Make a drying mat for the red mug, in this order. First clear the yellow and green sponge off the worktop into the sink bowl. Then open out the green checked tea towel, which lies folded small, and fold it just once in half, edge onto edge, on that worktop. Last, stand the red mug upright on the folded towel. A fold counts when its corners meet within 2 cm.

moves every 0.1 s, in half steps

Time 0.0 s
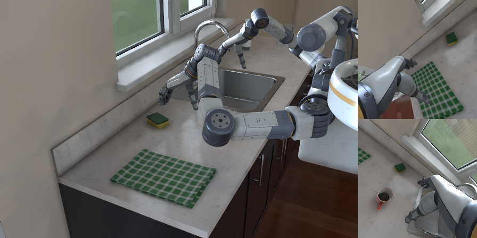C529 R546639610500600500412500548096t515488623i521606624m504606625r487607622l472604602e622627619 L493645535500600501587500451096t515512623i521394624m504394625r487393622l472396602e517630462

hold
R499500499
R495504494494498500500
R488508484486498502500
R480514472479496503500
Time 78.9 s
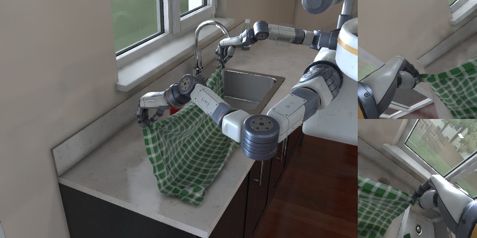C529 R538646632473595515417469546000t514540625i521551626m506553626r487547622l472549609e640619618 L466645503473595515583531454000t516456624i517444625m504449625r488452622l472450609e536614424

R443564533 L443564530499500501500
R445564531 L443560530
R449558530 L448558529
R456548526 L455550525
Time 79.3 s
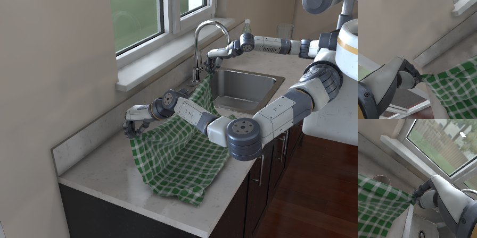C529 R526660638473595515417470546000t514540625i521551626m506553626r487547622l472549609e629627616 L454659509473595515583531453000t516456624i517444625m504449625r488452622l472450609e529622435

R468534521 L467536517
R480522513 L477522510
R490510507 L488510505
hold
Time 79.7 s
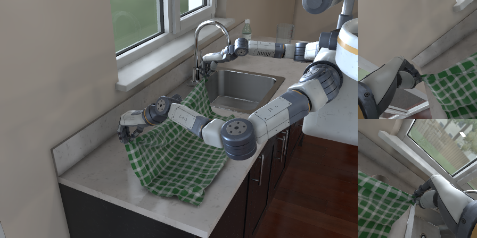C529 R522664641473595515417469546000t514540625i521551626m506553626r487547622l472549609e623630615 L450663512473595515583531454000t516456624i517444625m504449625r488452622l472450609e527625440

hold
hold
hold
L500500500
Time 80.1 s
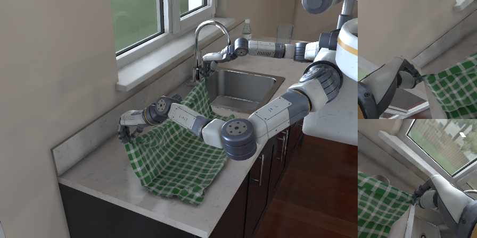C529 R522664641473595515417469546000t514540625i521551626m506553626r487547622l472549609e623630615 L450663512472595515583531454000t516456624i517444625m504449625r488452622l472450609e527625440

hold
hold
hold
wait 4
R501502499 L501500499
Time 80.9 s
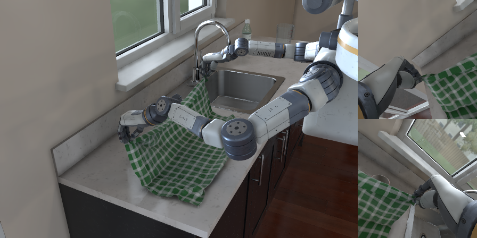C529 R522664641473595515417469546000t514540625i521551626m506553626r487547622l472549609e624630615 L450663512472595515583531454000t516456624i517444625m504449625r488452622l472450609e527625440

R510506493497500497500 L512504495500500497500
R523510487497500494500e518490505 L525508488497500494500
R538514479495500491500 L541514479495500491500
R549518474493500490500 L554520470493500490500
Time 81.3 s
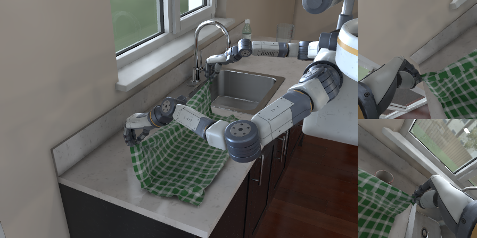C529 R529666637478597512416475547000t514540625i521551626m506553626r487547622l472549609e627629616 L457666508477597513584526453000t516456624i517444625m504449625r488452622l472450609e529624437

R560526467494498487500 L565524465494498487500
R565528465492498485500 L570526464492498485500
R565532465491498484500 L571530462492498485500
R562536467492498485500 L571532462494498484500
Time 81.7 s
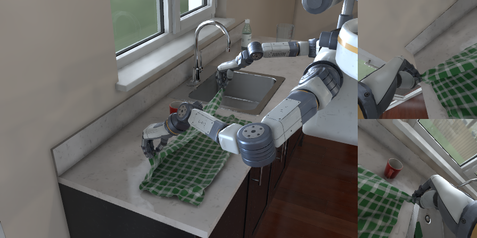C529 R543673629488599507413486547000t514540625i521551626m506553626r487547622l472549609e638626616 L473672500487599507587515453000t516456624i517444625m504449625r488452622l472450609e535621427

R560540467494498487500 L567538466494500484500
R558544469492500488500 L564544469494500487500
R552548471493500490500 L557548470495500491500
R549550474495500491500 L551552473496500493500
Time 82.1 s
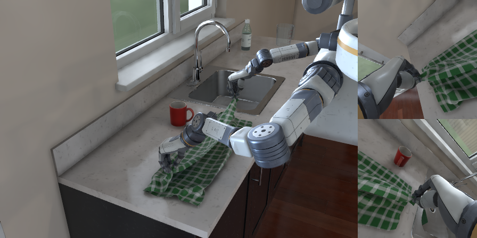C529 R556683622496600502412495547000t514540625i521551626m506553626r487547622l472549609e646623615 L487682492495600503588505453000t516455624i517444625m504449625r488452622l472450609e540618421

R544548477496500493500 L548552475496500493500
R536544480497500494500 L541546479496500493500
R529534484 L530536486497500494500
R520524490497500497500 L520524490499500496500
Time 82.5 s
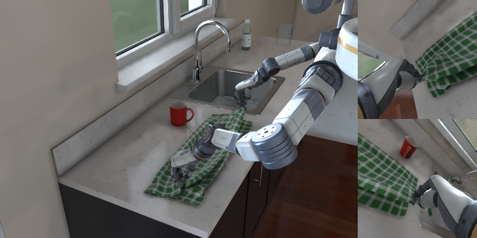C529 R564692618499600500412499548000t514540625i521551626m506553626r487547622l472549609e650622614 L495691488500600501588501453000t516455624i517444625m504449625r488452622l472450609e543617419

R509512495 L510512493
hold
R500500500
hold
R501502501 L501502501
R507512499500498500500 L509512498
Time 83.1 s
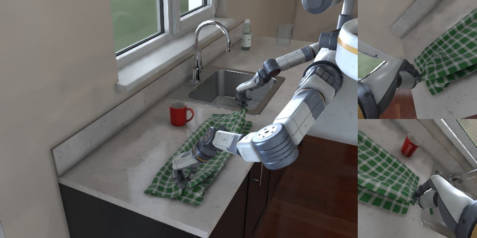C529 R565693618500600500412500548000t514540625i521551626m506553626r487547622l472549609e650622614 L496693488500600501588500453000t516455624i517444625m504449625r488452622l472450609e543617419

R513526499 L519526494
R520540501 L527538491499502501500
R521546500501498499500 L530542494
R517542498 L524542494
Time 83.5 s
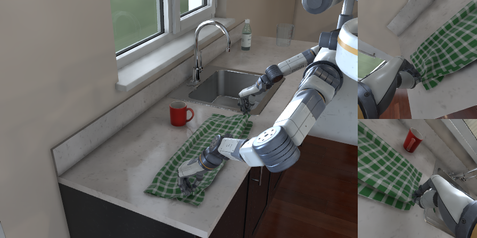C529 R568701618501600500411500546000t514540625i521551626m506553626r487547622l472549609e652623613 L501700487500600500588500453000t516455624i517444625m504449625r488452622l472450609e544619418

R509534498 L513536494
R504530499 L506532497
R504528499t506540478i497476488 L504528499
R501516499t504529486i498484493m499493496r500504500l499504501 L501516499t502476487i503515493m500505496r500496500l500496500
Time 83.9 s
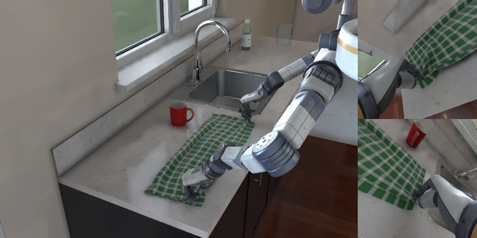C529 R570708618501600500411500546000t514540625i521551626m506553626r487547622l472549609e651627612 L503707486500600500588501453000t516455624i517444625m504449625r488452622l472450609e544622419

Rt502507495i499501498m498503498r500510500l499510501 Lt500498497i504503498m500494500r500489501l500491501
Rt501491500i500512500m498510500r500515501l500515500 Lt499514500i503494500m500489500r500486500l500488500
Rt502488500i501515500m499511500r500510500l500513500 Lt497517501i502493500m501487501r500490500l500488500
Rt502486501i500513499m500510501r500509500l501506499 Lt497517502i501492501r500493499
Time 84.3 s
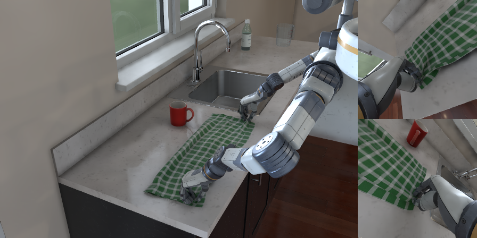C529 R570709618501600500411500546012t515535624i521561626m504561625r487560622l472563610e651627612 L503708486500600500588500453011t516465623i520439625m504439625r488439622l472438610e544623419

Rt500494500i500505499m500503500l501504499 Lt499508501i501496500m500497500l500495500
Ri500499500 Lt500501500i500499500
R500498500t499501500l500502500 L500496500
R499486501t500501500 L499486501t500498500
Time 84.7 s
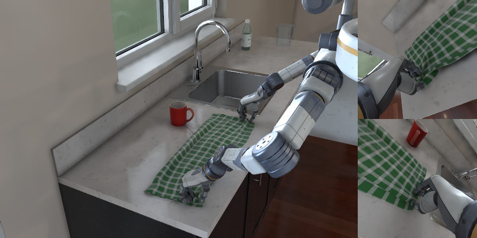C529 R570708618501600500411500546022t515528624i521565625m504565625r487565622l473566609e651627612 L503708486500600500588500453022t515472624i521435625m504436625r487436621l472433610e544623419

R496470501 L496470504
R487454501 L491454511
R475444499 L485444522
R462446497 L480448534
